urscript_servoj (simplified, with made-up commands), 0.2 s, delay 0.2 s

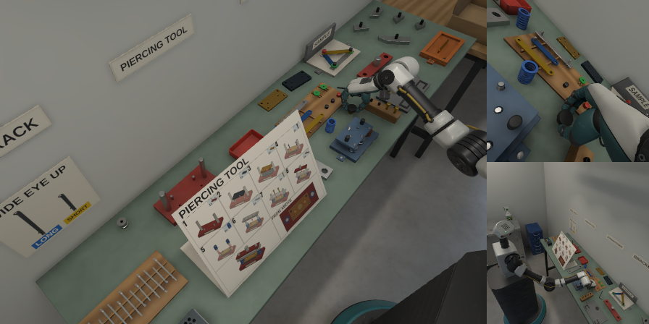R joints 45 36 58 42 -71 -25, 594 -519 28, 0 0 -100, 99 11 0, 25, tips 15 28 124, 24 67 125, 6 68 125, -10 42 56, -22 41 51. Torso joints 337. Base. Camera 397 401 917, 35 -46 -82, -82 -58 -2
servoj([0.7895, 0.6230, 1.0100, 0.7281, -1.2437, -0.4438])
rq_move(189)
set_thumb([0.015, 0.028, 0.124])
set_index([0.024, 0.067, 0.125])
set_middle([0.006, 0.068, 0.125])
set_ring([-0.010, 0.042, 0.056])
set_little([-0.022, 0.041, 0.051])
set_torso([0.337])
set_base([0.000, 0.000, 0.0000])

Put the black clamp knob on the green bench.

rq_move(165)
set_thumb([0.015, 0.022, 0.124])
set_index([0.024, 0.073, 0.125])
set_middle([0.006, 0.073, 0.125])
set_ring([-0.011, 0.043, 0.056])
set_little([-0.021, 0.041, 0.052])
set_base([0.000, 0.000, -0.0001])
